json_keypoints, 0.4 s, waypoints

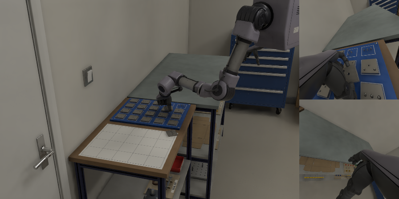R 362 -402 196, 0 0 -100, 100 0 0, 96, tips 15 -12 123, 26 105 124, 5 106 125, -16 106 122, -40 102 103. L 460 308 40, -9 -12 -99, -87 49 2, 29, tips 15 -16 109, 23 -75 109, 5 -45 62, -12 -43 56, -28 -40 51. Base. Camera -676 1475 809, 68 -61 -40, -68 -74 -2
{"right": {"points": [362.4, -401.8, 316.2, 304.4, -402.1, 196.2, 420.4, -402.1, 196.2], "thumb": [15.0, -12.0, 123.1], "index": [25.9, 105.4, 124.4], "middle": [5.0, 106.3, 125.3], "ring": [-16.1, 106.2, 121.7], "little": [-39.7, 102.0, 103.2]}, "left": {"points": [471.5, 323.1, 158.8, 439.1, 320.3, 40.8, 481.5, 296.6, 39.7], "thumb": [14.5, -16.5, 108.8], "index": [23.5, -75.1, 109.4], "middle": [5.0, -45.2, 62.4], "ring": [-11.8, -42.7, 55.6], "little": [-27.8, -40.2, 50.9]}, "base": [0.0, 0.0, 0.000]}

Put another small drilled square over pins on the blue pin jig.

{"right": {"points": [362.6, -401.8, 316.1, 304.6, -401.7, 196.1, 420.6, -401.7, 196.1]}, "left": {"points": [531.3, 257.4, 159.3, 504.5, 258.3, 41.1, 528.2, 234.4, 40.3], "thumb": [16.7, -28.8, 106.0], "index": [22.5, -63.1, 105.4], "middle": [5.0, -44.9, 63.1], "ring": [-11.6, -42.2, 56.0], "little": [-27.4, -39.8, 51.1]}, "base": [0.0, 0.2, 0.000]}
